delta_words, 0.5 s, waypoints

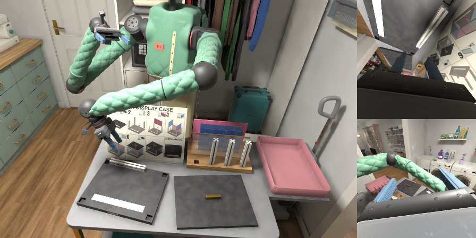R -265 364 1063, 58 7 -81, -79 -20 -58, 110. L -245 758 810, 50 86 -11, 4 11 99, 52. Base. Camera 1767, 3 59 80, 100 -5 0

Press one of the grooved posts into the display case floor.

R near 1 L left 15 down 89 away 28 tipaway 5 cw 11 tipright 8 B500500500
